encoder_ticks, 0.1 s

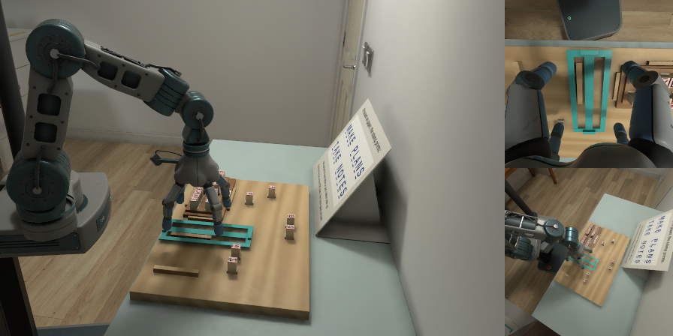R joints 75 -86 8 118 0 54 -20, 422 -95 89, 0 0 -100, 85 53 0, 151, tips 0 -84 158, 86 0 158, 0 86 158, -87 0 158. Torso joints 541. Base. Camera 427 -978 635, 13 89 -43, 99 -12 3
2898,1066,2135,3388,2048,2668,1817,151,0,-84,158,86,0,158,0,86,158,-87,0,158,541,0,0,2048

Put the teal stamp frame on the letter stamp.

2898,1065,2142,3396,2048,2652,1817,144,0,-81,158,83,0,158,0,82,158,-83,0,158,541,0,0,2048
